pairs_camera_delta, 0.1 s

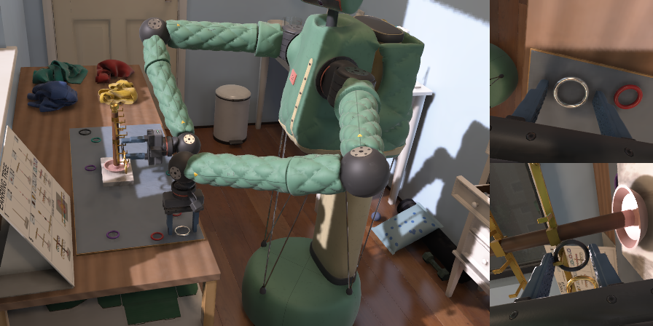R -394 -48 1786, -96 6 -28, -9 87 48, 47. L -183 193 1586, -8 87 48, -95 8 -29, 62. Base. Camera 973, 8 -87 -49

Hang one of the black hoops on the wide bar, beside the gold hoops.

R: position x=+1 y=+1 z=+1 rotation rx=+0.0 ry=+0.1 rz=-0.2 grip=+11 | L: position x=+0 y=+0 z=+0 rotation rx=+0.0 ry=+0.5 rz=+0.2 grip=-40 | base forward=+0 left=+0 turn_left=+0.0
